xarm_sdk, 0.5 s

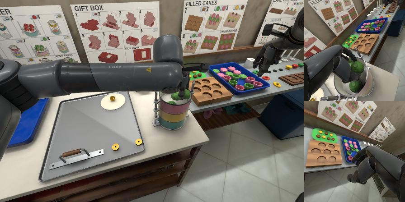R 521 -473 261, 0 -1 -100, 86 -51 0, 42, tips 17 18 124, 26 76 125, 6 76 125, -13 40 67. L 509 -181 187, -10 -17 -98, -91 42 1, 23, tips 17 -19 123, 26 -74 125, 6 -44 68, -13 -41 61. Base. Head -7 43. Camera 132 -11 511, 72 -9 -69, -12 -99 0
right.set_servo_cartesian([521.3, -472.6, 261.1, 179.8, 0.2, 59.5])
right.set_gripper_position(372)
right.move_thumb(16.8, 17.6, 123.5)
right.move_index(26.2, 76.0, 124.8)
right.move_middle(5.6, 76.1, 124.6)
right.move_ring(-13.1, 40.4, 66.7)
left.set_servo_cartesian([508.9, -181.0, 186.7, 179.2, -11.5, -115.0])
left.set_gripper_position(208)
left.move_thumb(16.7, -18.9, 123.3)
left.move_index(26.0, -73.6, 124.7)
left.move_middle(5.6, -44.1, 67.8)
left.move_ring(-13.3, -41.3, 60.5)
base.move(0.0, 0.0, 0.0)
head.move(-7.0, 43.5)

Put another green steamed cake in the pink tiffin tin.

right.set_servo_cartesian([521.4, -472.2, 261.2, 179.8, 0.3, 59.5])
right.set_gripper_position(369)
right.move_thumb(16.9, 17.4, 123.5)
right.move_index(26.1, 75.9, 124.4)
right.move_middle(5.6, 76.1, 124.2)
right.move_ring(-13.1, 40.4, 67.1)
left.set_servo_cartesian([509.3, -180.2, 170.2, 179.0, -11.0, -114.9])
left.set_gripper_position(75)
left.move_thumb(16.9, -21.7, 122.6)
left.move_index(26.0, -70.3, 125.0)
left.move_middle(5.6, -44.1, 67.7)
left.move_ring(-13.2, -41.3, 60.4)
